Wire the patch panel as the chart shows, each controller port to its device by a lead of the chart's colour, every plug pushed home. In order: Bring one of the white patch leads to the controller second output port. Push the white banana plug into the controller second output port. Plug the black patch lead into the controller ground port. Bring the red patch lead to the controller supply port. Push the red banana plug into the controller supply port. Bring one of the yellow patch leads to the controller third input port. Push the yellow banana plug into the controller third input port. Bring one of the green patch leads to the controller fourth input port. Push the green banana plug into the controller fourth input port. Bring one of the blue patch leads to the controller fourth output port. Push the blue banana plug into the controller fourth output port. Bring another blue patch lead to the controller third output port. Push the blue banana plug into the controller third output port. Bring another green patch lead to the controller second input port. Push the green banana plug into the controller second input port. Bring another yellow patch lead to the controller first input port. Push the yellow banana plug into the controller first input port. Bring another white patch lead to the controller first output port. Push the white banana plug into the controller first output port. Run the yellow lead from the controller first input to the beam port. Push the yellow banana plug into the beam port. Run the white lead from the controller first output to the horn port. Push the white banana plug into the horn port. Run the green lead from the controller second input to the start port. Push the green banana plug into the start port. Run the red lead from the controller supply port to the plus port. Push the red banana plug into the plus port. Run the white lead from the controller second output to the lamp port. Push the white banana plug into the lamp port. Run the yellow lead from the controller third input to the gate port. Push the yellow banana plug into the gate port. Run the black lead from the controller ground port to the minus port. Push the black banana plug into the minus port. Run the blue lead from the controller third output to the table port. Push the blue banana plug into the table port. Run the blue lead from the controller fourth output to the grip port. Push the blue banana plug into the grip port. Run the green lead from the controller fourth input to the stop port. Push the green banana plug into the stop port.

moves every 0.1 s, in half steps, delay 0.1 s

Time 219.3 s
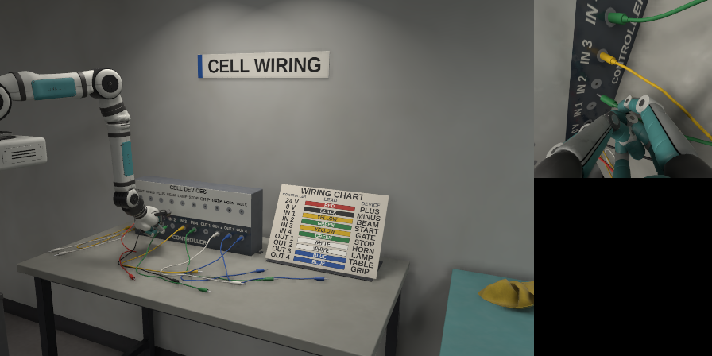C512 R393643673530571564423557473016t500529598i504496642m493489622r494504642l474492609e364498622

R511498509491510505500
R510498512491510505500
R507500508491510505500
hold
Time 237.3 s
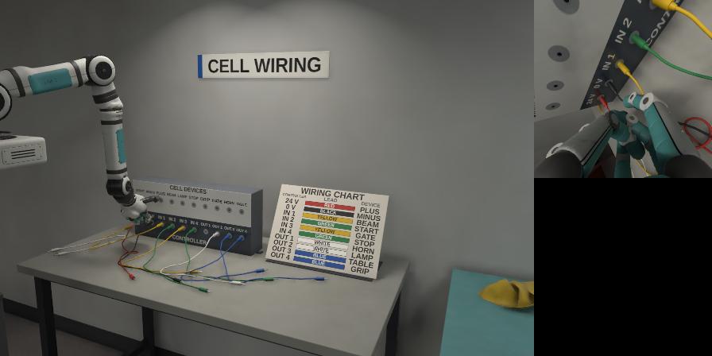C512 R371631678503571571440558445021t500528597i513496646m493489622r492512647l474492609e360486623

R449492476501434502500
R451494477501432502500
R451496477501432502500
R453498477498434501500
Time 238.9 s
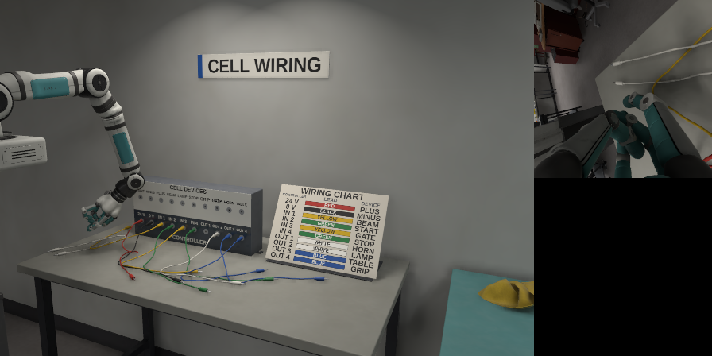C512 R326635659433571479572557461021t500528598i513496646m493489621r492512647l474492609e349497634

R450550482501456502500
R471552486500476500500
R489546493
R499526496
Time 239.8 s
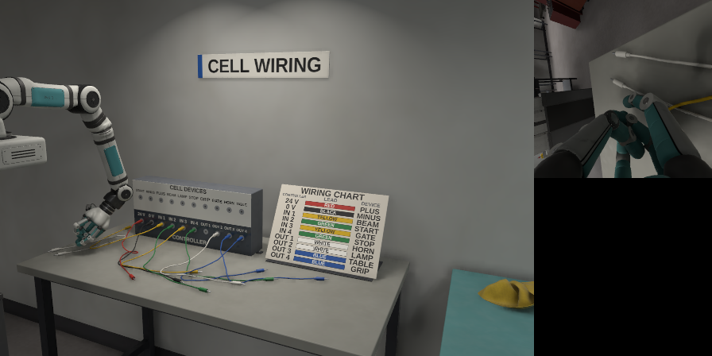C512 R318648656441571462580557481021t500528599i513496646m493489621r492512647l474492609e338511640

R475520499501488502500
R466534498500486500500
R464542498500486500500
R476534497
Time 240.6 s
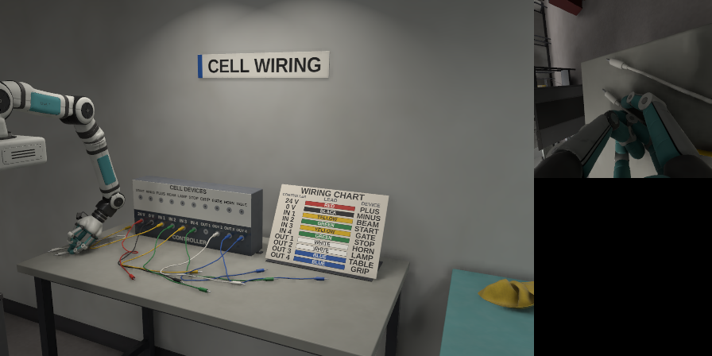C512 R310657656445571455581557490020t500528598i511494645m493489622r491508646l474492609e331521642

Ri508506504r504511503
Ri510507504r504513503
Ri513507504r503514504
Ri515506505r502515504
hold
Ri491504496r506494498
Ri488504492r509490492
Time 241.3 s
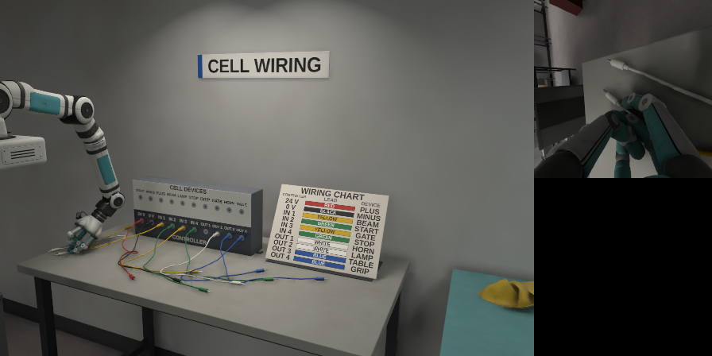C512 R310657656445570455581557490020t500528598i511496646m493489622r491510646l474492609e331521642

hold
Ri495501496r504496496
Ri493504495r507494494
Rr507493494
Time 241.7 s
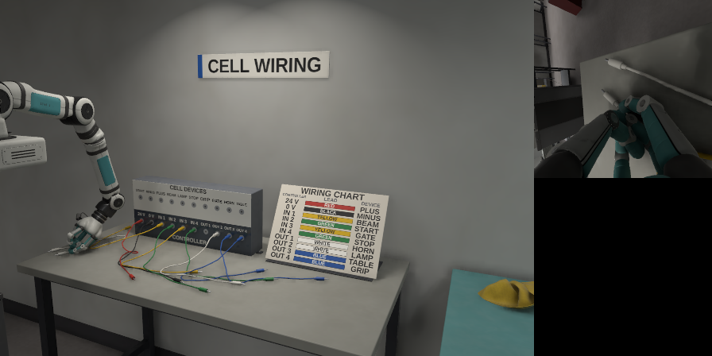C512 R310658656445571456581557490017t500528598i505496642m493489621r494504643l474492609e331521642

hold
R501498498
Ri493504495
hold
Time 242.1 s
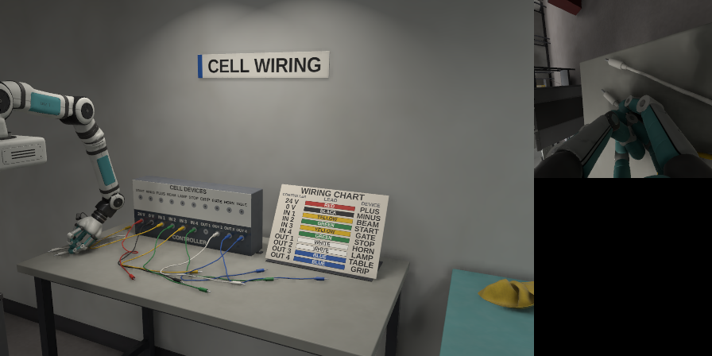C512 R310658656445571456582557490016t500528598i505497642m493489622r494504643l474492609e331521642

hold
Ri509499504r498507504
hold
Ri508499504
Ri511500505r497512505
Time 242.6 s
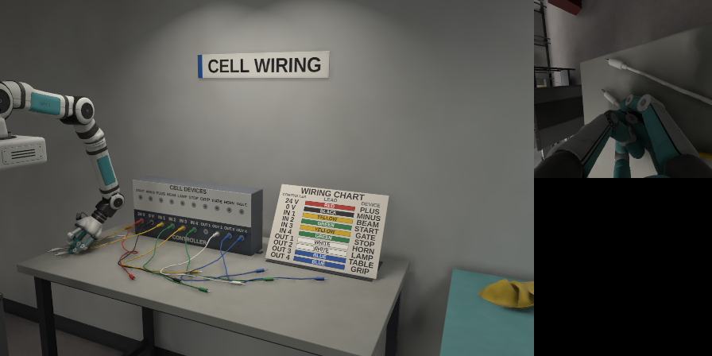C512 R310657656445571456581557490018t500528598i508496643m493489621r493506644l474492609e331521642

Ri513501506r498515506
Ri516502506r499517506
Ri516503506r500518506
Ri517504506r500518505
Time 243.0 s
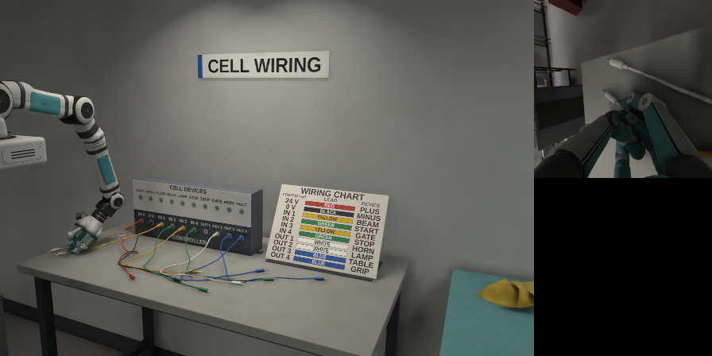C512 R310657656445571456581557490019t500528598i511495645m493489622r492509645l474492609e331521642

Ri516505505r500518505
hold
hold
R499504496
R498502494502498499500
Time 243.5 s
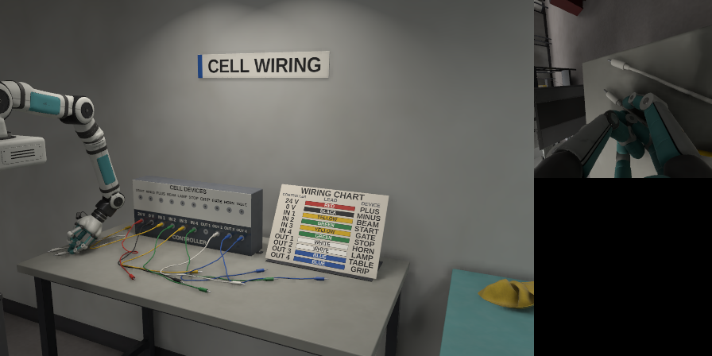C512 R310656656445570455581558490020t500528598i512496646m493489622r493510646l474492609e331521642

R498506494
R498510494
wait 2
Ri487503492r506488492
hold
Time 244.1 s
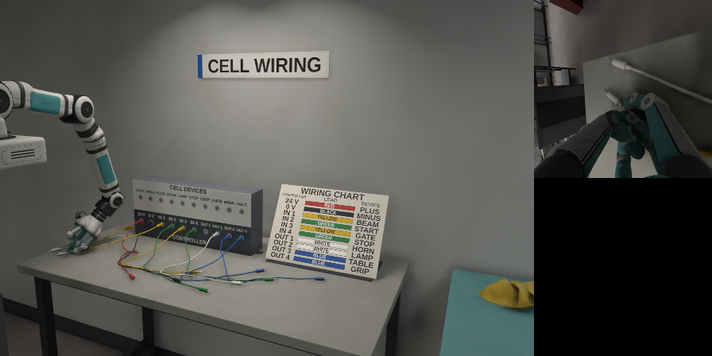C512 R310656656445570455581558491020t500528598i513497646m493489622r493512646l474492609e331520643

hold
Ri492502495
Ri492503494r505493495
Rr506493494
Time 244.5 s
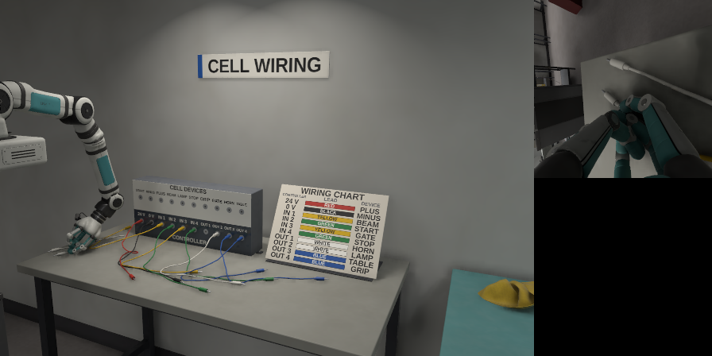C512 R309658656445571455581557491016t500528597i506497642m493489622r495505642l474492609e331521642

hold
Ri493504495
hold
hold
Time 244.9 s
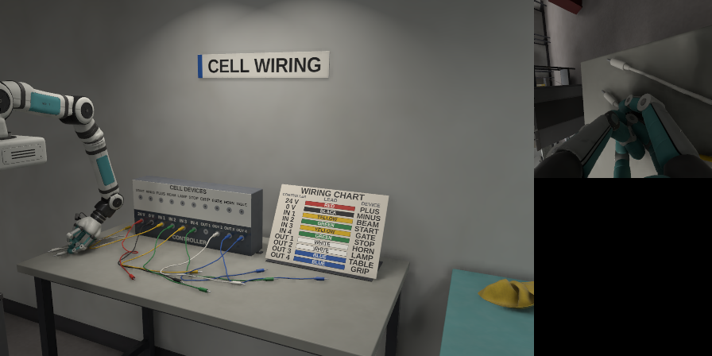C512 R309658655445571455581557491016t500528598i505496641m493489622r495504642l474492609e330521643

R501478498
R506456498500502500500
R524432497500514500500
R543418491500528500500
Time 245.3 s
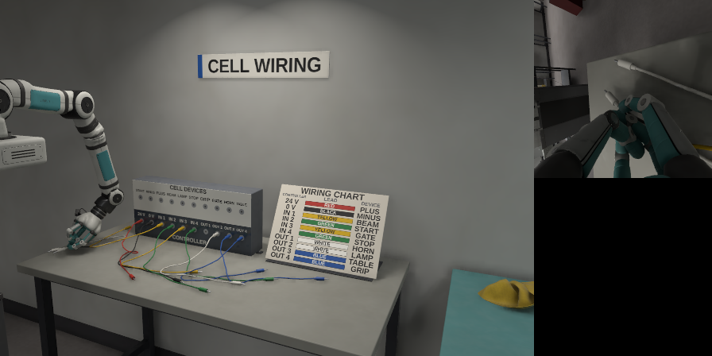C512 R310652656445571456581557489016t500528598i505496641m493489622r495504642l474492609e331516643

R565408488501540502500
R579408486501548502500
R588414481498556501500r506494495
R591424476498558501500
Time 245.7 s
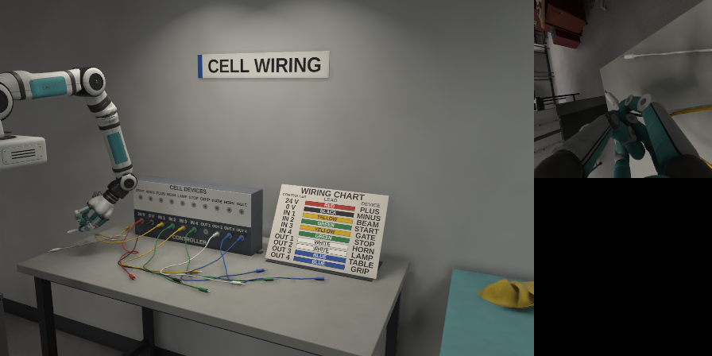C512 R325632654433571477574558465016t500528598i505496641m493489622r495504642l474492609e345496636

R595438469498560501500
R599452461500564500500
R600466457501566502500
R601476453500566500500
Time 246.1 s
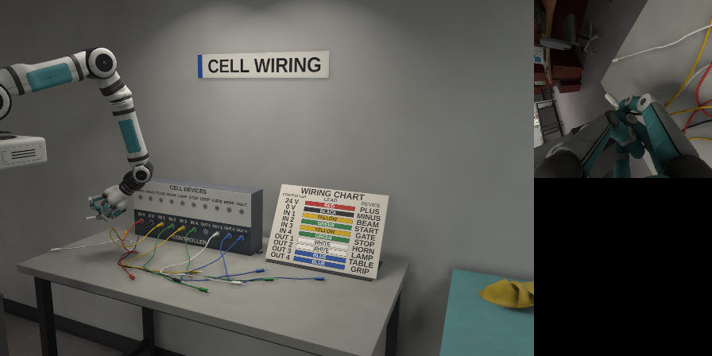C512 R348619647431571514544558432016t500528598i505495641m493489621r495503642l474492609e365480614

R599484449498568501500
R597490449500568500500
R596496450500568500500
R596500452500568500500
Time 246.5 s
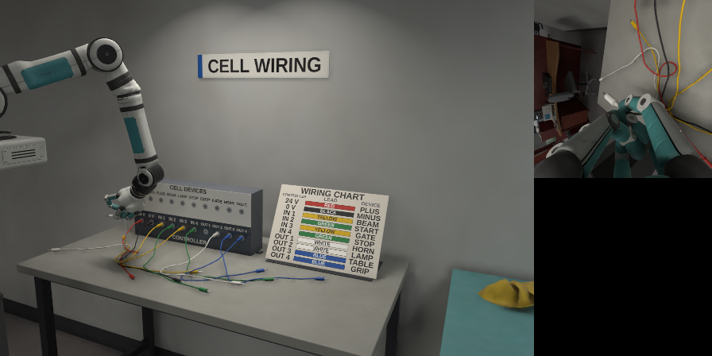C512 R368617638443570543510558419016t500529598i505495641m493489622r495503642l474492609e374476599

R597504456500568500500
R600510465499568498500
R604516479498568499500
R605524493498570499500
